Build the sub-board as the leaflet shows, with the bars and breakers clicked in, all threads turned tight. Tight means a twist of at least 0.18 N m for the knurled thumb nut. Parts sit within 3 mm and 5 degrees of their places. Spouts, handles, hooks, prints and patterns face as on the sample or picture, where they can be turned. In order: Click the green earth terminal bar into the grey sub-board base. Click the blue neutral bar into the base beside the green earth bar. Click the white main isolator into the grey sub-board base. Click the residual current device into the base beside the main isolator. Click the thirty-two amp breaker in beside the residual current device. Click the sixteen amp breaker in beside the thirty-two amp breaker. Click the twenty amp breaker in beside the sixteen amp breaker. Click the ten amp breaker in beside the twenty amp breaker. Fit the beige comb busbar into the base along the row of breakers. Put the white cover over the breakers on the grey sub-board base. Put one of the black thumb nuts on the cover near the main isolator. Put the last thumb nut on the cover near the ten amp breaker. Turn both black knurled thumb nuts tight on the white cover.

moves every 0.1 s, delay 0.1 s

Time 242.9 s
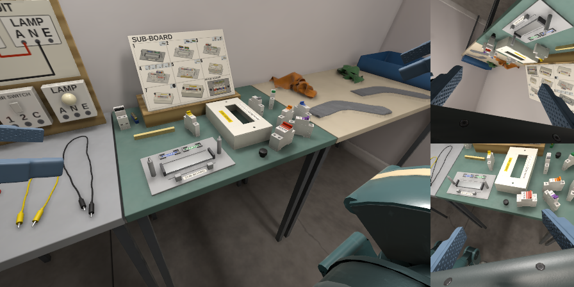C538 R582526339441567545560500580110e623532254 L443542300562550561426511566110e377564220 E469538

hold
R500498500 L500498500
R500492500e500492500 L500492500e500492500
R500485500e500484500 L500485500e500484500
R500478500e500479500 L500478500e500479501
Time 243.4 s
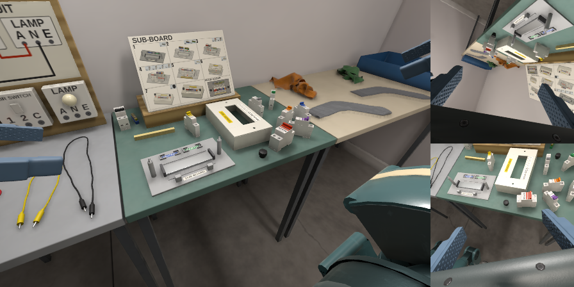C538 R582525339441567545560500580110e623531254 L443541300562550561426511567110e377563220 E469538

R500475500e500478502 L500475500e500477502
R500475500e500477502 L500474500e500476502
R500477500e500478500 L500477500e500478500
R500478500e500478500 L500478500e500478500
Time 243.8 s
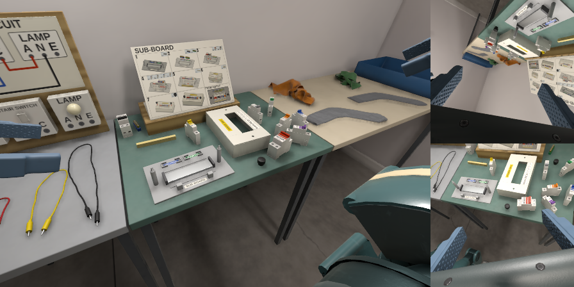C538 R582524339441567545560500580110e623532254 L443540300562550561426511566110e377564220 E469538

R500479500e500478499 L500479500e500479500
R500479500e500479500 L500479500e500479500
R500479500e500479500 L500480500e500479500
R500479500e500480500 L500480500e500479500
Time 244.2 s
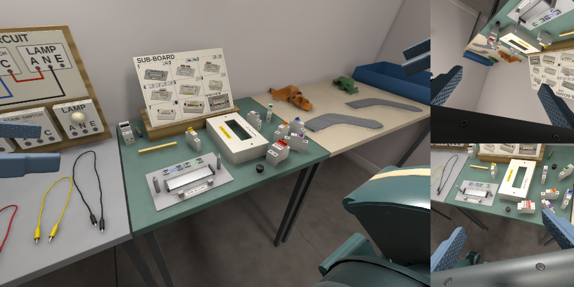C538 R582524339441567545560500580110e623531254 L443540300562550561426511567110e377563220 E469538

R500481500e500480500 L500480500e500480500
R500484500e500482498 L500484500e500482498
R500491500e500487497 L500491500e500488497
hold
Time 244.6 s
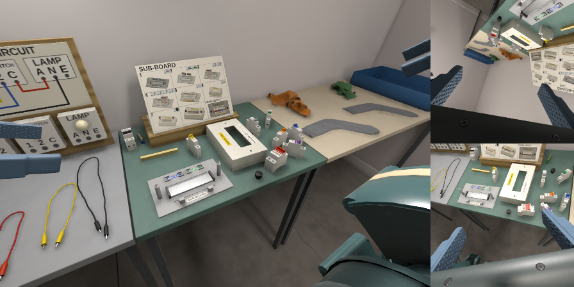C538 R582525339441567545560500580110e623531254 L443541300562550561426511566110e377563220 E469538

hold
hold
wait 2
B501499500
B504496499
